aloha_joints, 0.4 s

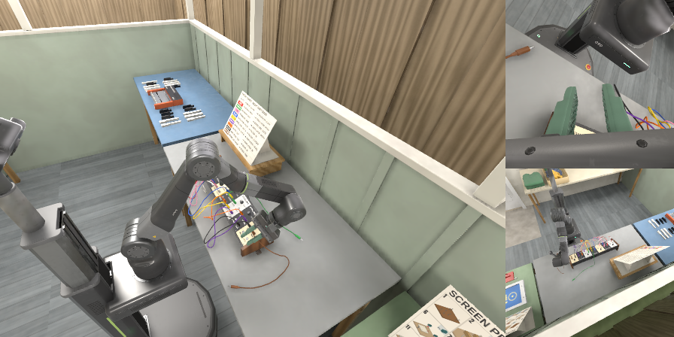R joints 16 44 73 1 111 -53, 421 -171 183, -72 22 -66, -33 72 61, 26. Torso joints 461. Base. Camera 164 -660 1012, 37 66 -65, 88 -47 2
[0.286, 0.776, 1.276, 0.014, 1.943, -0.925, 0.24, 0.461, 0.000, 0.000, 0.000]

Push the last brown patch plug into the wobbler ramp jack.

[0.428, 0.870, 1.246, 0.001, 1.899, -0.481, 0.24, 0.461, 0.000, 0.000, 0.000]
